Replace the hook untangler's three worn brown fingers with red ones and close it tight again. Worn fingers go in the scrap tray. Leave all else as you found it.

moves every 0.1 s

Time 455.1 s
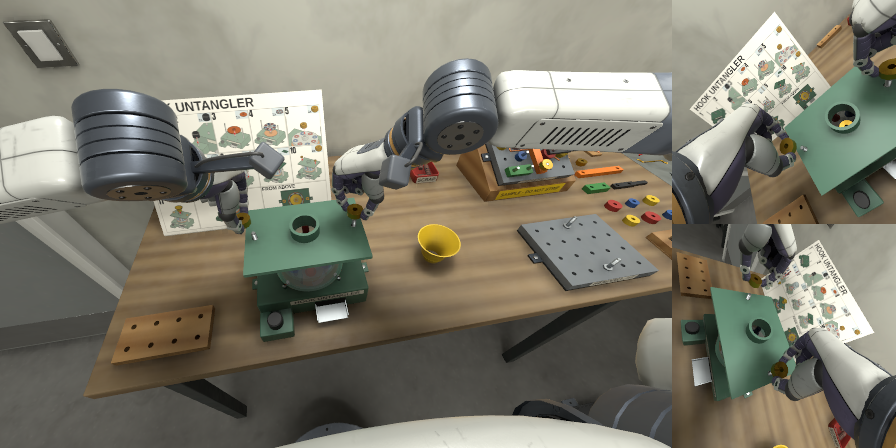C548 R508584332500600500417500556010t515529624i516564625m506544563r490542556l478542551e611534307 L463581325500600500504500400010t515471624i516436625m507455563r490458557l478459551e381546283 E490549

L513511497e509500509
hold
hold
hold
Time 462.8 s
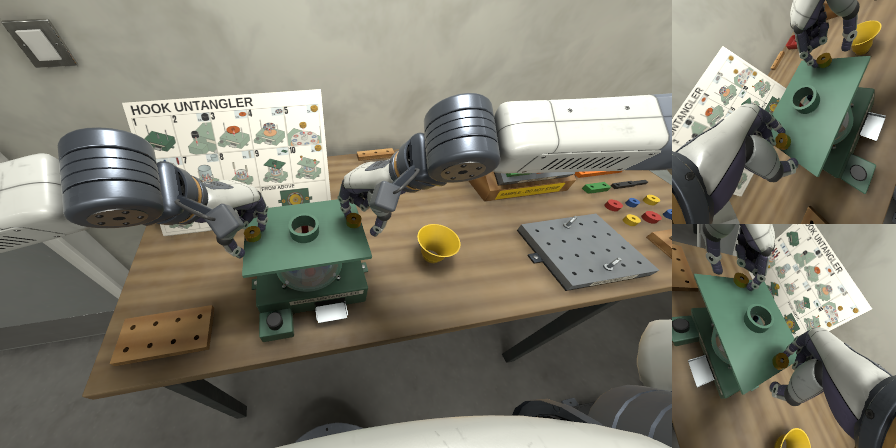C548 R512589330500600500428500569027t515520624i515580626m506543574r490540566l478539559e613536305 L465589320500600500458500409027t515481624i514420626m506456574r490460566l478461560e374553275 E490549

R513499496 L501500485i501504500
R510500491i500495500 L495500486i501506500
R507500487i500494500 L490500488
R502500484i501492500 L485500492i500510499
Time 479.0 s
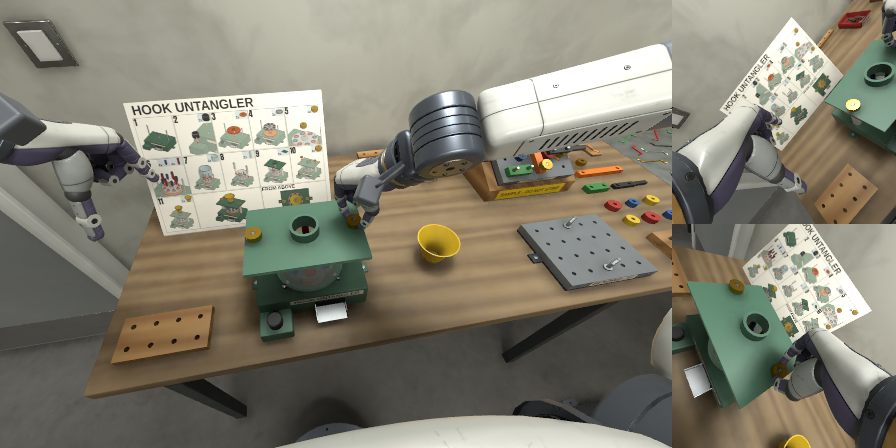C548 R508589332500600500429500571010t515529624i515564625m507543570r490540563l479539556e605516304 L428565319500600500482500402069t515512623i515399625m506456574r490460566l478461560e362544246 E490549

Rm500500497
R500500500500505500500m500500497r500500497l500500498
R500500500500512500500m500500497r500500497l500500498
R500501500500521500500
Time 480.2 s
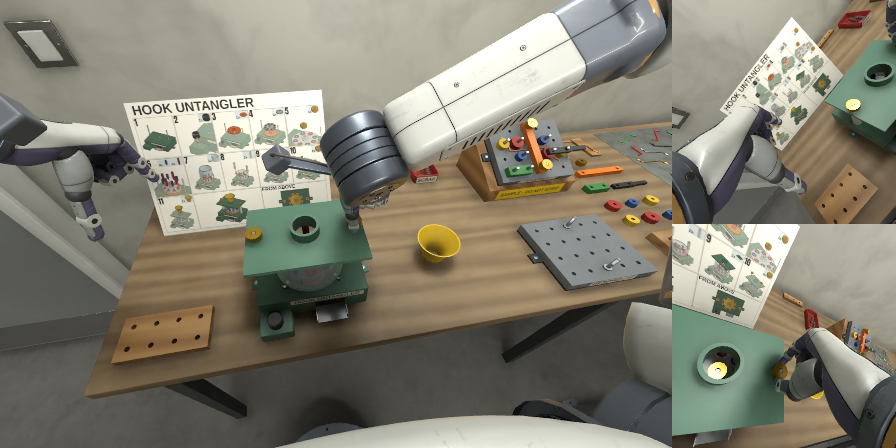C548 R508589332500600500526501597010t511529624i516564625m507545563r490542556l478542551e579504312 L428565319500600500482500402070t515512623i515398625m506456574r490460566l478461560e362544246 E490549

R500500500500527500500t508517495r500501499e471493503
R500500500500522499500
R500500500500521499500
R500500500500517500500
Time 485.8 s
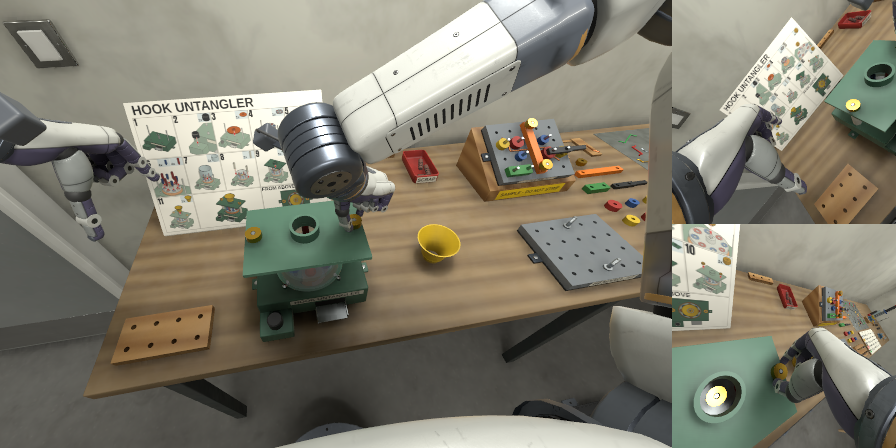C548 R508588332500600500558500581015t512526624i515566625m507545563r490542556l478542551e567502313 L428565319500600500482500402070t515512623i515397625m506456574r490460566l478461560e362544246 E490549

R506475501500495500500t501499500i500502500m500499503r500499502l500499501
R521483503500489500500t501492500i500509500m500499506r500500503l500499504
R537499506500484500500t501481500i500520500m500498507r500499503l500499503
R545516508500481500500t501470500i500530500m499500506r500499507l501499505e561518488
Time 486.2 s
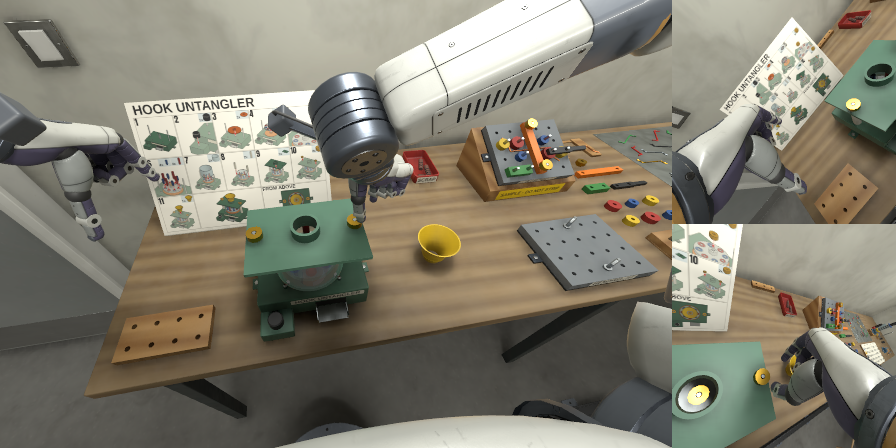C548 R516583333500600500546500589028t513517624i515577625m507543568r490542559l478541554e581502309 L428565319500600500482500402070t515512623i515397625m506456574r490460566l478461560e362544246 E490549

R545525509500480500500t501471499i500529499m499500505l501499504e561524486
R541529507500480500500m500501504l500500503e562538487
R540530507500481500500r500500502l500500502e567557485
R540530507500481500500r500500502e568569477
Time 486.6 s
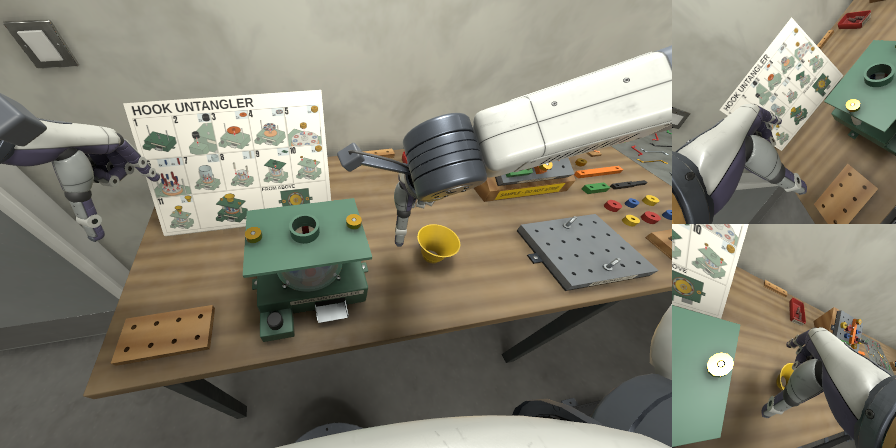C548 R533593336500600500521500598071t514488623i515604624m506543573r490541565l478540558e606517304 L428565319500600500482500402070t515512623i515397625m506456574r490460566l478461560e362544246 E490549

R542531507500481500500m500500501e564571465
R542530507500481500500l501500501e557563454
R541529507501482500500e545552449
R534524506501485500500l500499501e532539454
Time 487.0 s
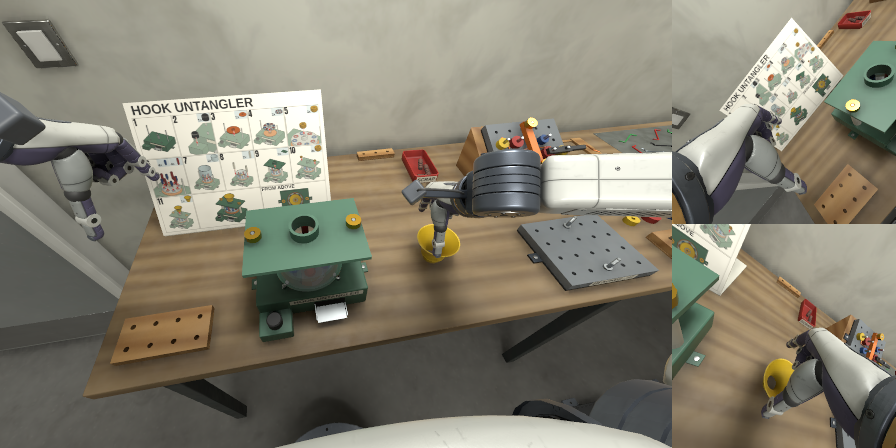C548 R548605339500600499495500600071t514488623i515604624m506543574r490541566l479540559e628542288 L428565319500600500482500402070t515512623i515397624m506456574r490460566l478461560e361544246 E490549

R526519504500488500500
R515511503500493500500
hold
hold
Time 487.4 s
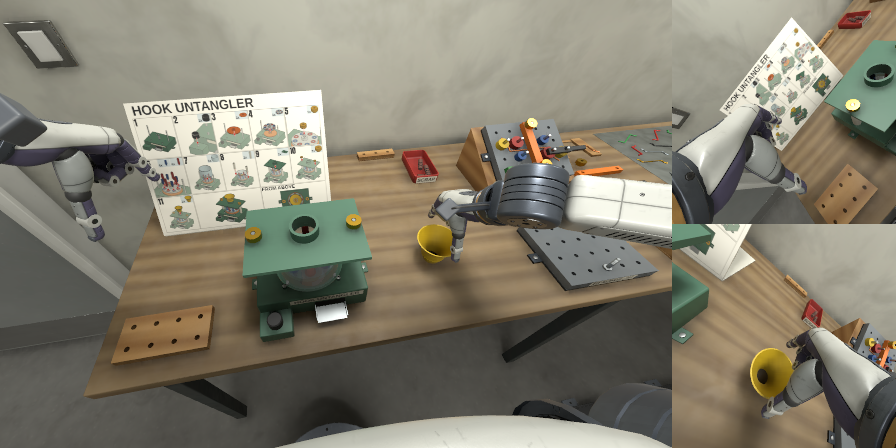C548 R556610341500600500484500599071t514488623i515604624m506543574r490541566l478539560e633549278 L428565319500600500482500402070t515512623i515397624m506456574r490460566l478461560e361544246 E490549

hold
hold
hold
R499500500
hold
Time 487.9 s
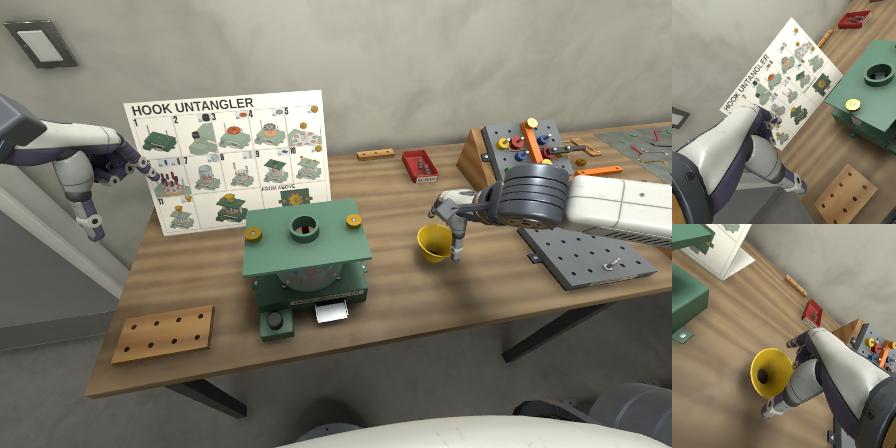C548 R556610341500600500484500599071t514488623i515604624m506543574r490541566l478539560e633549278 L428565319500600500482500402071t515512623i515396624m506456574r490460566l478461560e362544246 E490549

hold
hold
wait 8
R500501501
R500505501
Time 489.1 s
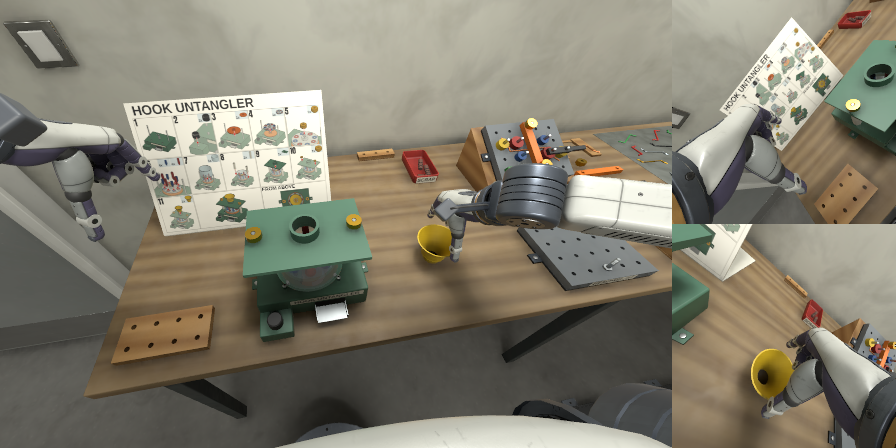C548 R556611341500600500484500599071t514488623i515604624m506543574r490541566l478539560e633549278 L428565319500600500482500402071t515512623i515396624m506456574r490460566l478461560e362544246 E490549

R500511501
R500514501
R500515501
R500511501
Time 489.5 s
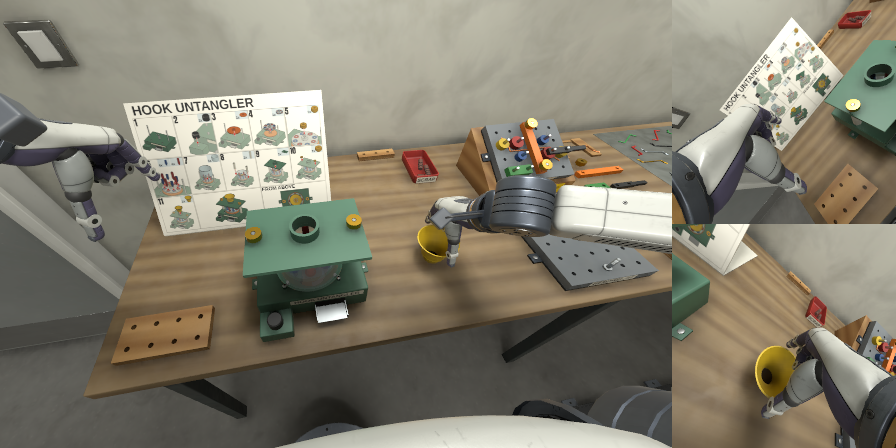C548 R555616341500600500484500599071t514488623i515604624m506543574r490541566l478539560e633549280 L428565319500600500482500402071t515512623i515396624m506456574r490460566l478461560e362544246 E490549

R500507500t501509501i500495501
R500504500
R500503500t500508501i500495501e499504501
Rt500504501i500501500
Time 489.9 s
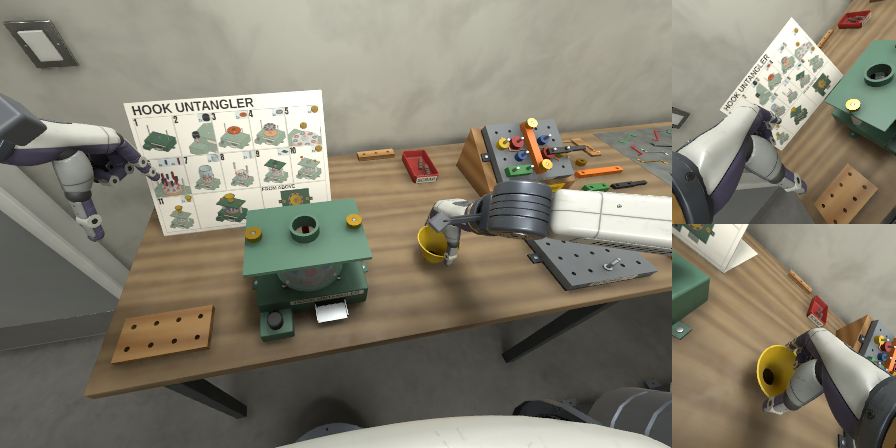C548 R555617341500600500484500599062t515493624i515599626m506543574r490541566l478539560e633550280 L428565319500600500482500402071t515512623i515396624m506456574r490460566l478461560e362544246 E490549

Rt500509502i500495501m500500498r500500498l501501498
Rt500515503i500490502m500500497r500500497
Ri500488502m500500497l501501497
Rt500514501i500487502m500500497r500500497
Rm500500497r500500497l501500498
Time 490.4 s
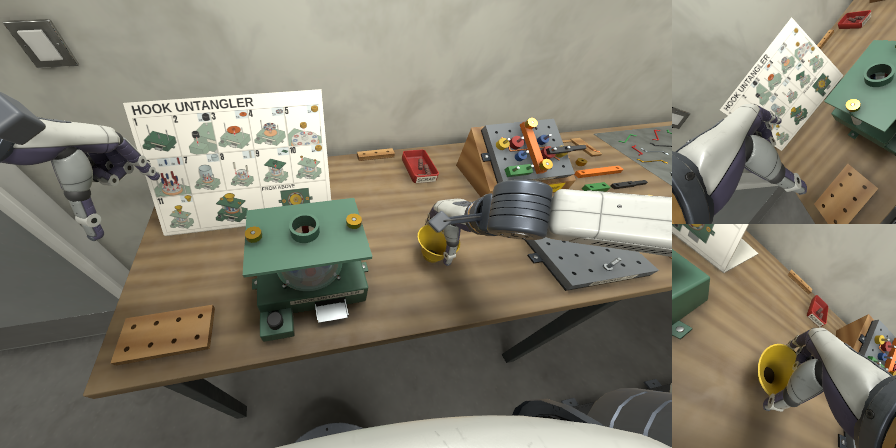C548 R555617341500600500484500599059t515497625i515598626m506544570r490541563l479540557e633550280 L428565319500600500482500402071t515512623i515396624m506456574r490460566l478461560e362544246 E490549

Rm500500497r500500497l500500498
Ri500489502m500500497r500500497l500500498
hold
Rm500500497r500501497l500501498
Ri500487502m500500497l500501498
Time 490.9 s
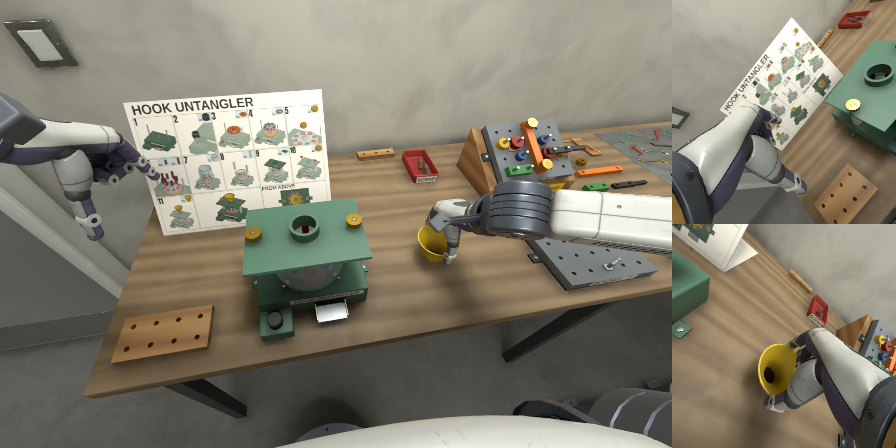C548 R555617341500600500484500599058t515498624i515598626m507544566r490541559l479540553e633550280 L428565319500600500482500402071t515512623i515396624m506456574r490460566l478461560e362544246 E490549

hold
Ri501488502m500501498r500501498l500501498
hold
hold
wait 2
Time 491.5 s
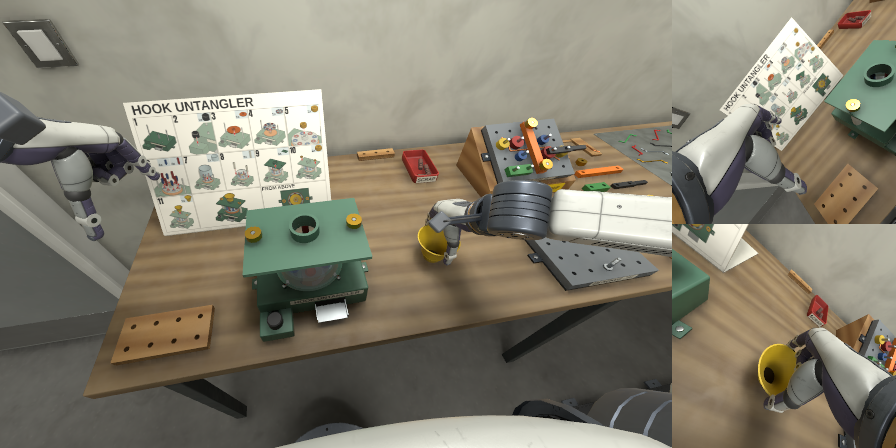C548 R555617341500600500484500599058t515497624i516597626m507545563r490542556l478542551e633550280 L428565319500600500482500402071t515512623i515396624m506456574r490460566l478461560e362544246 E490549

R499486500
R497471499
R491457498500499501500
R484451497500499502500
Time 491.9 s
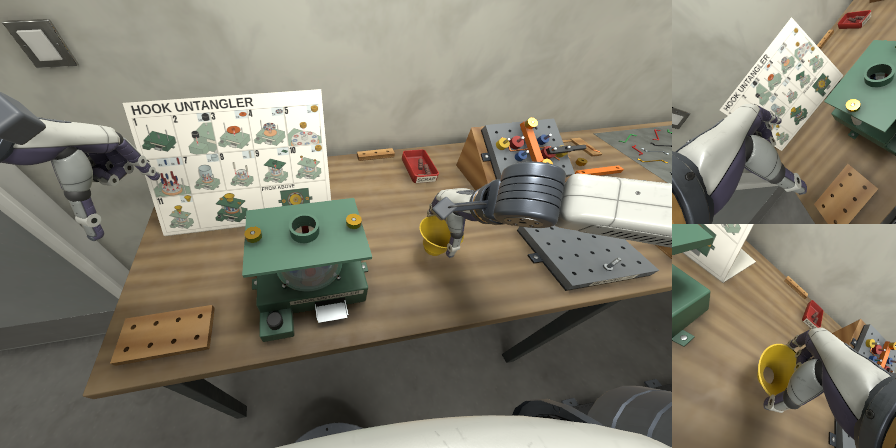C548 R554608341499600500484500599058t515497624i516597626m507545563r490542556l478542551e633549279 L428565319500600500482500402071t515512623i515396624m506456574r490460566l478461560e362544246 E490549

R475451495499500502500
R468454494499500502500
R463459494499500502500e480472530
R459462493500500502500e475467532
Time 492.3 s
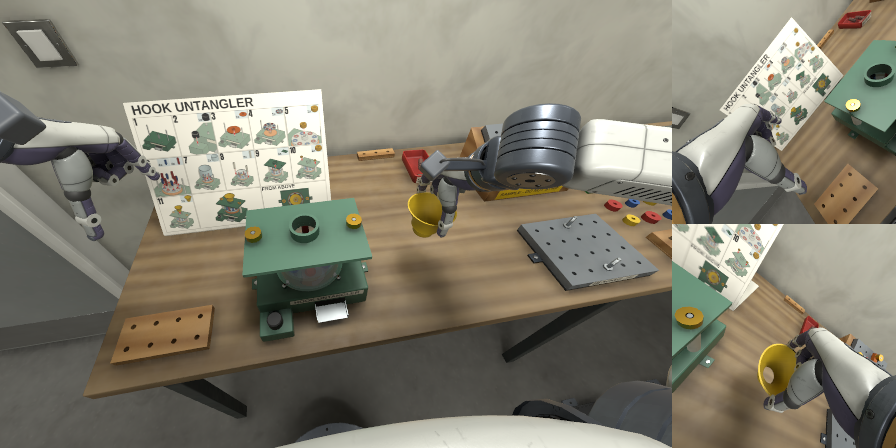C548 R542589339496600499483500599058t515497624i516597626m507545563r490542556l478542551e628541287 L428565319500600500482500402071t515512623i515396624m506456574r490460566l478461560e362544246 E490549

R456465492500500502500e470465533
R455468491499500502500e467466531
R453470492499500502500t501513502i499488502m500500499r499501499e463467530
R452472492500500502500e460467527
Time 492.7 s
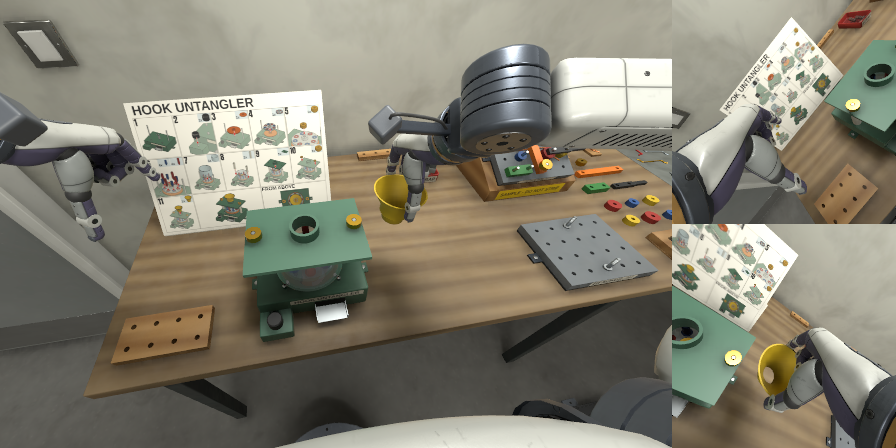C548 R525576335494600499484500599059t515497624i515597626m507545563r490542556l478542551e615527300 L428565319500600500482500402071t515512623i515396624m506456574r490460566l478461560e362544246 E490549

R451474491500500502500e458469525
R451476491500500502500e457470521
R450479490499500502500e454473519
R448484490499500503500e451476517
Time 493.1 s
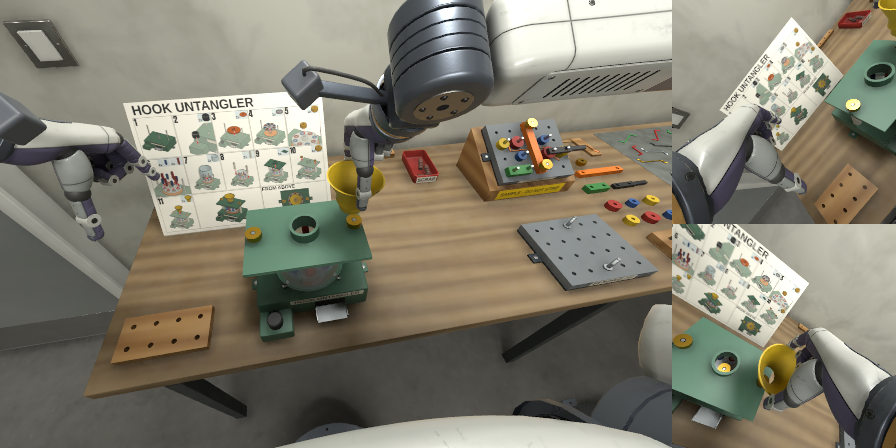C548 R505566332491600498484500599059t515497625i514598626m507545562r490543556l478542551e597515309 L428565319500600500482500402071t515512623i515396624m506456574r490460566l478461560e362544246 E490549

R450497491
R457511492500500502500
R473521495
R488523498500500502500
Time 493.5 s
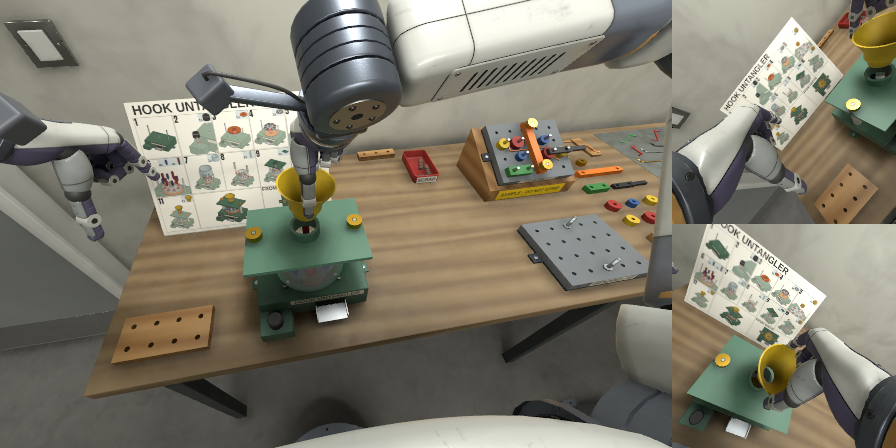C548 R488569329489599498484500599059t515497625i514598626m507545562r490543556l478542551e580511316 L428565319500600500482500402071t515512623i515396624m506456574r490460566l478461560e362544246 E490549

R498516499
hold
R501501500
hold
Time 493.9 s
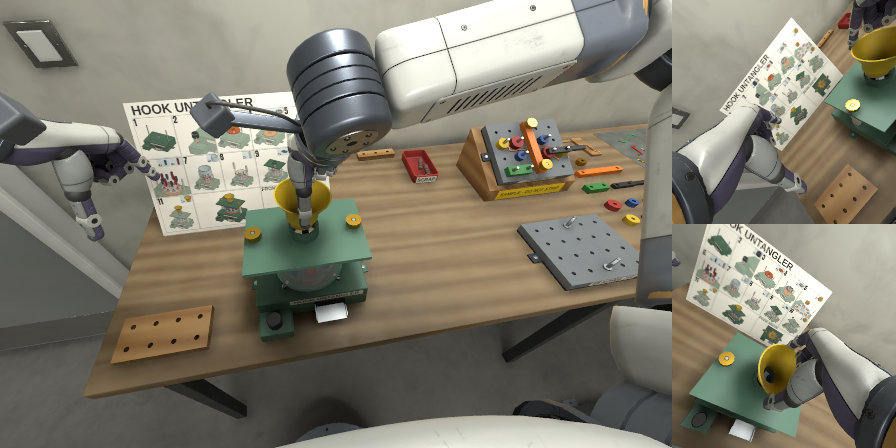C548 R487573328488599498484500599059t515497625i514598626m507545562r490543556l478542551e579513317 L428565319500600500482500402071t515512623i515396624m506456574r490460566l478461560e362544246 E490549

hold
hold
hold
Rt499512501i501488502
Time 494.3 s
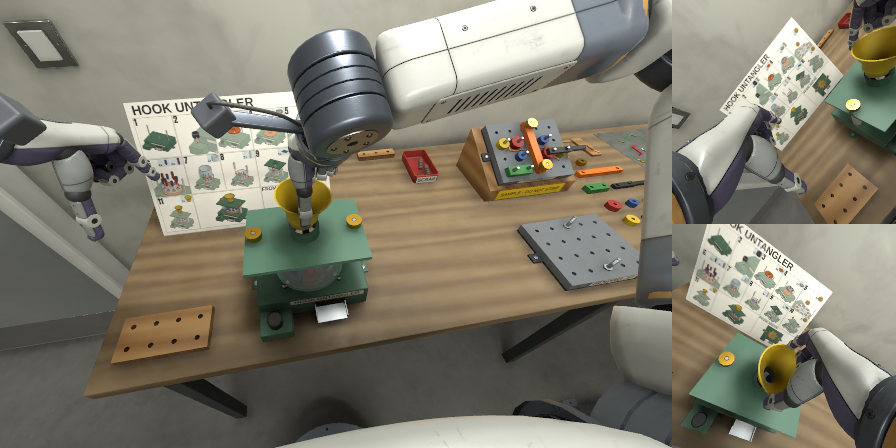C548 R487573328488599498484500599059t515497625i514598626m507545562r490543556l478542551e579513317 L428565319500600500482500402071t515512623i515396624m506456574r490460566l478461560e362544246 E490549

hold
hold
hold
hold
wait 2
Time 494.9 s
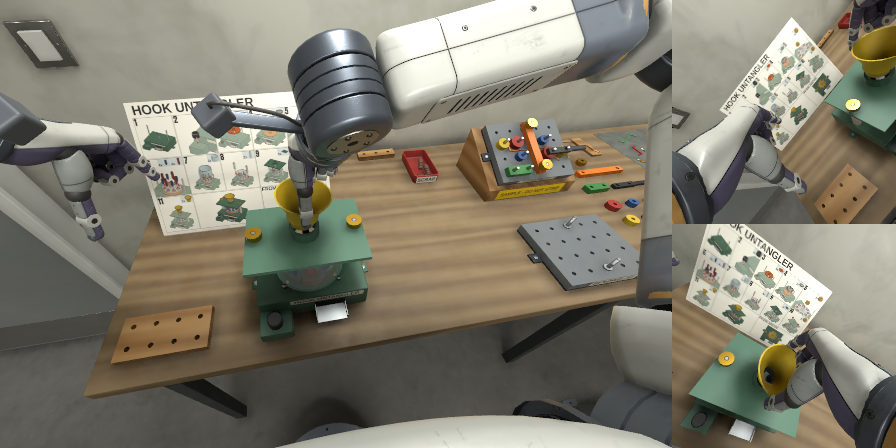C548 R487573328488599498484500599059t514497624i515597626m507545562r490543556l478542551e579513317 L428565319500600500482500402071t515512623i515396624m506456574r490460566l478461560e362544246 E490549

hold
Rt501513502i500488502
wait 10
R501501499
R501503498501500500500
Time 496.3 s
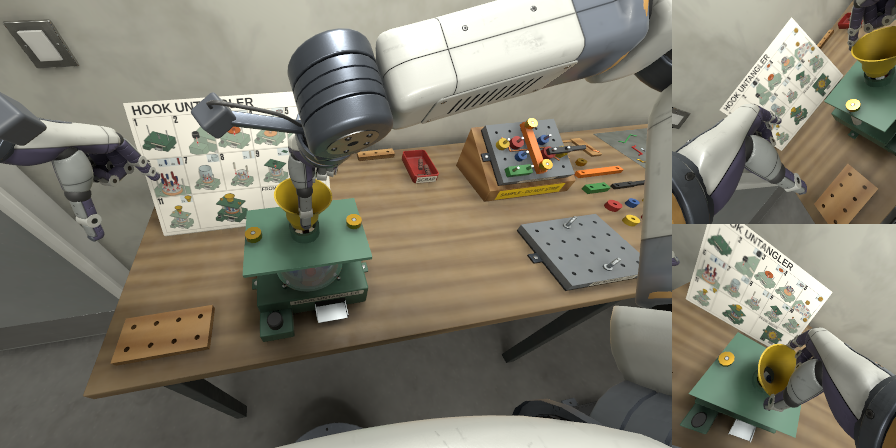C548 R487573328488599498484500599059t515497625i515598626m507545562r490543556l478542551e579513317 L428565319500600500482500402071t515512623i515396624m506456574r490460566l478461560e362544246 E490549

R502504499
R503503500
R502502500500500499500
R499503500501500497500
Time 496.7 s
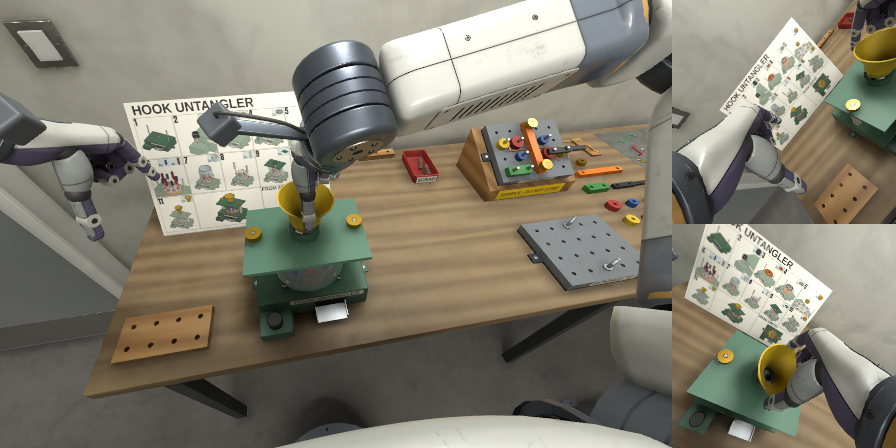C548 R488574328488599498484500599059t515497625i515598626m507545562r490543556l478542551e580514317 L428565319500600500482500402071t515512623i515396624m506456574r490460566l478461560e362544246 E490549

R496504499501500495500t502513501
R496505499501500495500
R496505499501500496500
R497506500501500496500
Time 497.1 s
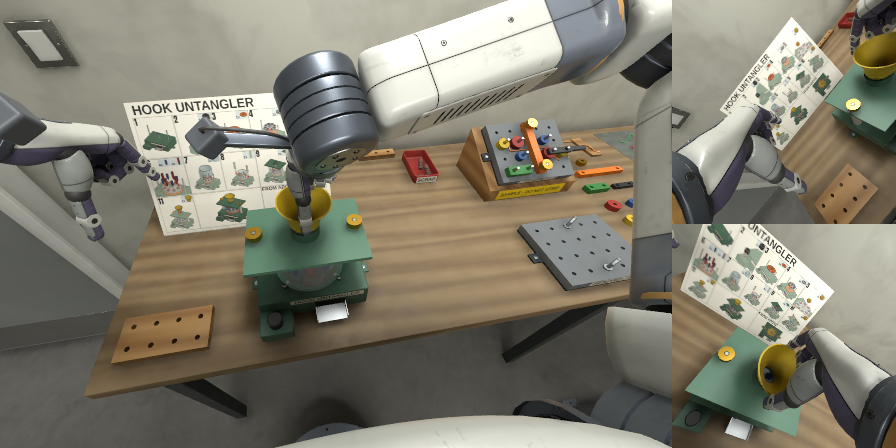C548 R487576328494600500484499599059t516497625i515598626m507545562r490543556l478542551e575512318 L428565319500600500482500402071t515512623i515396624m506456574r490460566l478461560e362544246 E490549

R498506500500500496500
R497506500500500496500e489495500
R497505499501500496500
Rt499512501i500488502
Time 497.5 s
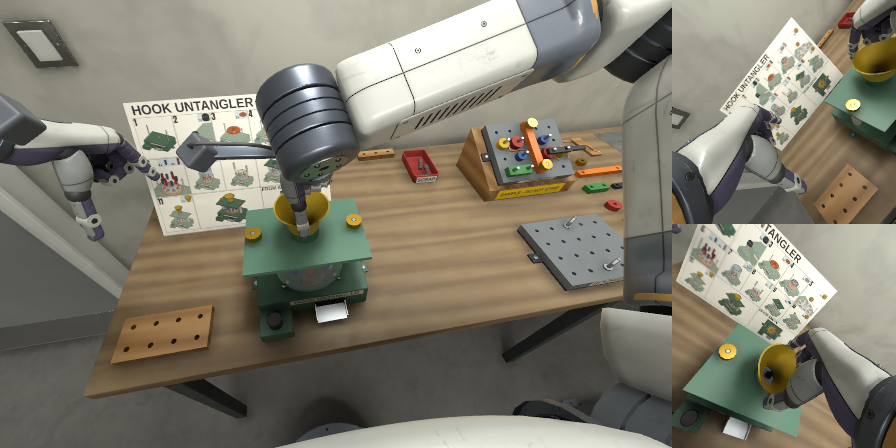C548 R486579328500600501484499599059t516497625i515598626m507545562r490543556l478542551e570511318 L428565319500600500482500402071t515512623i515396624m506456574r490460566l478461560e362544246 E490549

hold
hold
hold
hold
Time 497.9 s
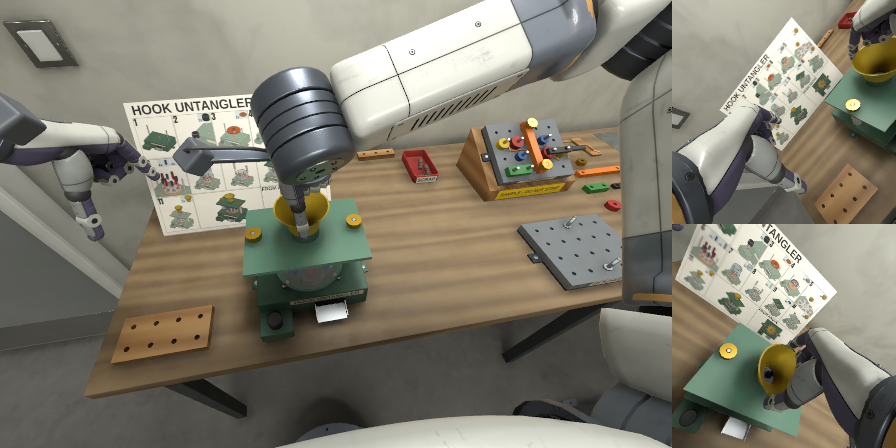C548 R486579328501600501484499599059t515497624i515598626m507545562r490543556l478542551e570511318 L428565319500600500482500402071t515512623i515396624m506456574r490460566l478461560e362544246 E490549

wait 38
Rt500511502i500489502
Rt500505501i500495501
Rt500499500i500501500
Rt500498500i500502500
Rt500496500i500503499
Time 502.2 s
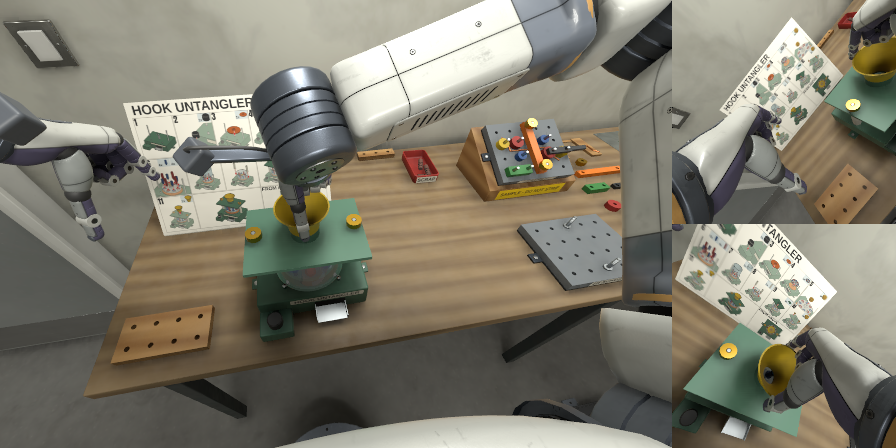C548 R486579328501600501484499599063t515494624i515601625m507545562r490543556l478542551e570511318 L428565319500600500482500402071t515512623i515396624m506456574r490460566l478461560e362544246 E490549

Rt500492499i500504499m500499504r500499502l500499501
Rt500492498i500505498m500498507r500498506l500500503
Rt500496499i500506498m500498507r500499505l500499503
Ri500506498m500500506r500499503l501498506
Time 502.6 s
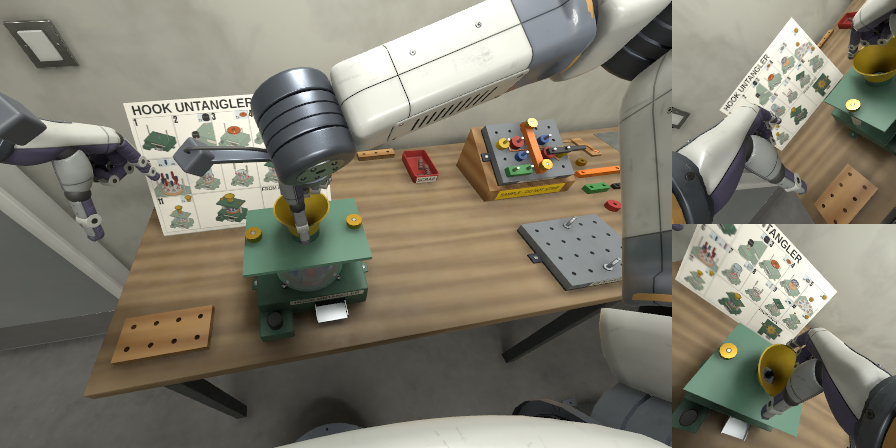C548 R486579328501600501484499599071t515487623i515604624m507542569r490541561l478541554e570511318 L428565319500600500482500402071t515512623i515396624m506456574r490460566l478461560e362544246 E490549

Rt500501500m500501505r500500502
Ri500501500r500500502l500500503
R501489501500499500500i500498501r500500502l500500502
R503473501500498500500r500500502
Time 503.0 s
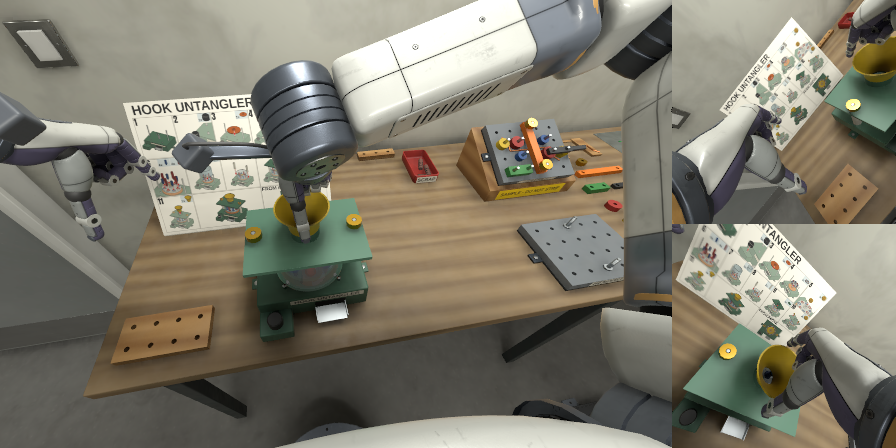C548 R486576328501600501483499599072t515488623i515606623m507544574r490541563l478539559e570510318 L428565319500600500482500402071t515512623i515396624m506456574r490460566l478461560e362544246 E490549

R515465503500496500500m500500501r500500502
R531468506499493500500r500500502l501500501
R546479509499491500500
R554489511500491500500e566518478
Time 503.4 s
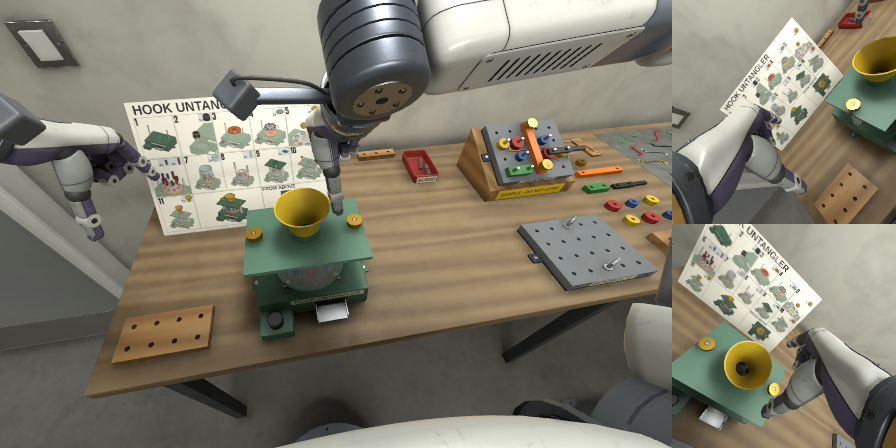C548 R500565330501600500473500596071t515488623i515605624m507543574r490541565l479539560e586510313 L428565319500600500482500402071t515512623i515396624m506456574r490460566l478461560e362544246 E490549

R555496511500491500500r500499501e565523474
R555499510500491500500e562529471
R554500510499491500500e558533468
R555501510499491500500e553534464
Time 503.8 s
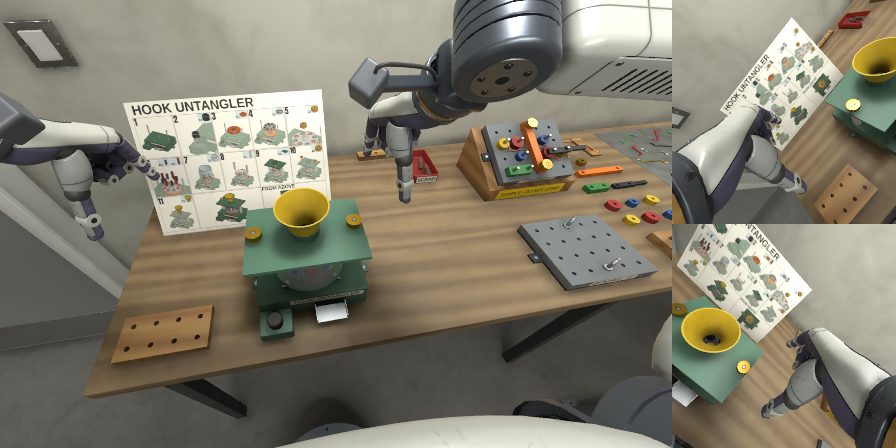C548 R521565335500600500462500592071t515488623i515605624m507543574r490540566l479539560e611521302 L428565319500600500482500402071t515512623i515396624m506456574r490460566l478461560e362544246 E490549

R555501511500491500500
R553501510500491500500
R544501509500493500500
R533501507500495500500
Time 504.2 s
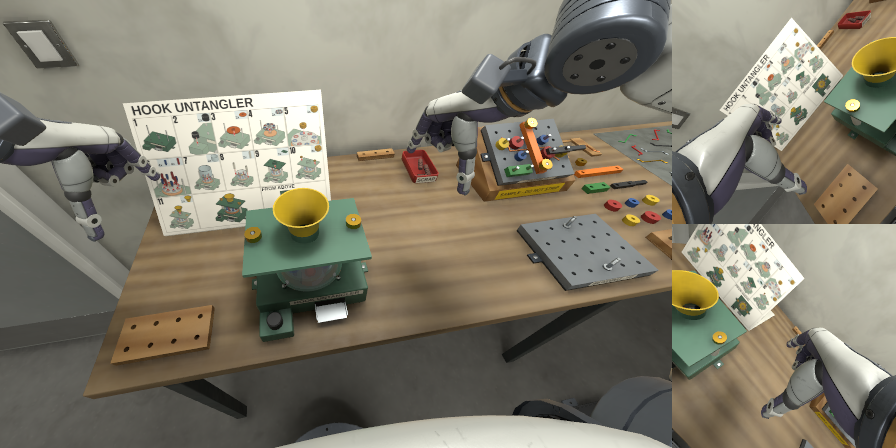C548 R540565338499600500452500588071t515488623i515605624m507543574r490540566l479539560e627535287 L428565319500600500482500402071t515512623i515396624m506456574r490460566l478461560e361544246 E490549

R519501504500497499500
R508500502
hold
R499500500500500500500
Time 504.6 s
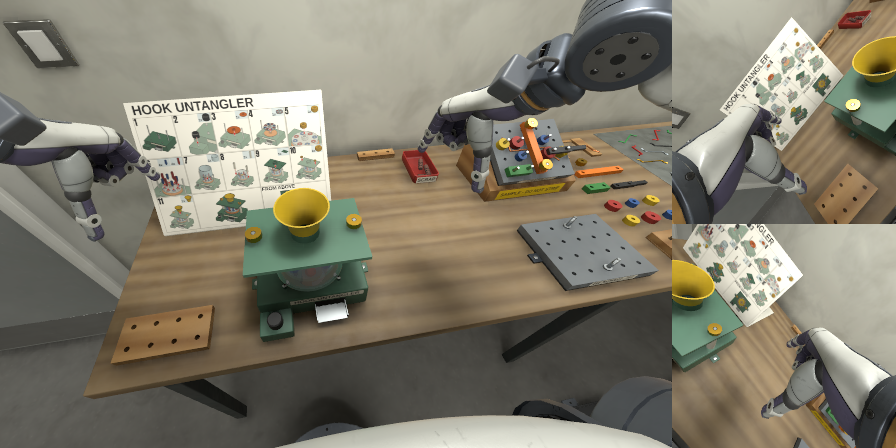C548 R544565339500600500450500587071t515488623i515605624m507543574r490540566l479539560e630538284 L428565319500600500482500402071t515512623i515396624m506456574r490460566l478461560e362544246 E490549

hold
hold
R500500500
hold
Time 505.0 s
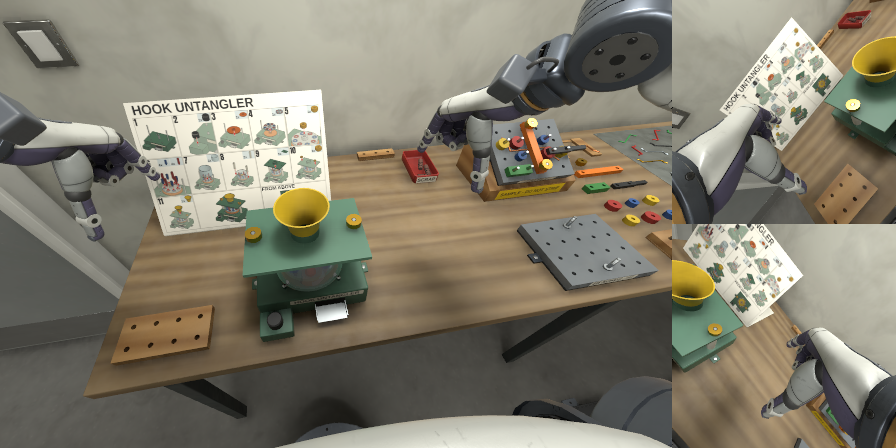C548 R544565339500600500450500587071t515488623i515605624m507543574r490540566l479539560e629538284 L428565319500600500482500402071t515512623i515396624m506456574r490460566l478461560e362544246 E490549

hold
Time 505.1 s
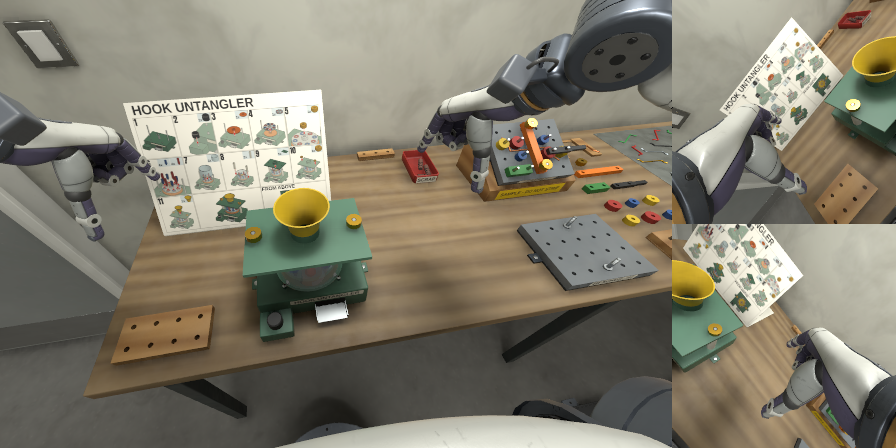C548 R544565339500600500450500587071t515488623i515605624m507543574r490540566l479539560e629538284 L428565319500600500482500402071t515512623i515396624m506456574r490460566l478461560e362544246 E490549

hold
hold
hold
hold
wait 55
done
